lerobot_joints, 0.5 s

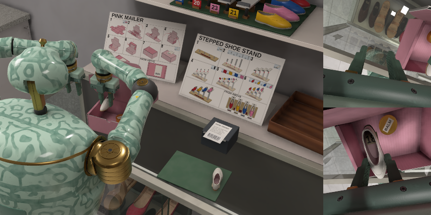R joints 106 -4 -97 64 135 -107 98, 514 64 121, 0 -1 -100, 6 -100 1, 31. L joints 121 44 -111 104 129 -95 89, 501 216 141, 9 0 -100, 6 -100 0, 40. Torso joints 315. Base. Camera -617 -700 1105, 73 33 -60, 42 -91 2
{"right_j1.pos": 106.5, "right_j2.pos": -4.2, "right_j3.pos": -96.5, "right_j4.pos": 63.8, "right_j5.pos": 134.6, "right_j6.pos": -106.5, "right_j7.pos": 97.6, "right_grip.pos": 28, "left_j1.pos": 121.0, "left_j2.pos": 43.6, "left_j3.pos": -110.6, "left_j4.pos": 103.9, "left_j5.pos": 129.3, "left_j6.pos": -95.0, "left_j7.pos": 89.1, "left_grip.pos": 36, "t1.pos": 314.7, "forward.pos": 0.0, "left.pos": 0.0, "turn_left.pos": 0.0}

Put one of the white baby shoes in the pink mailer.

{"right_j1.pos": 103.9, "right_j2.pos": -5.4, "right_j3.pos": -96.8, "right_j4.pos": 62.2, "right_j5.pos": 131.4, "right_j6.pos": -104.3, "right_j7.pos": 96.0, "right_grip.pos": 22, "left_j1.pos": 120.9, "left_j2.pos": 43.6, "left_j3.pos": -110.6, "left_j4.pos": 103.8, "left_j5.pos": 129.3, "left_j6.pos": -95.0, "left_j7.pos": 89.0, "left_grip.pos": 36, "t1.pos": 314.7, "forward.pos": 0.0, "left.pos": -0.1, "turn_left.pos": 0.0}
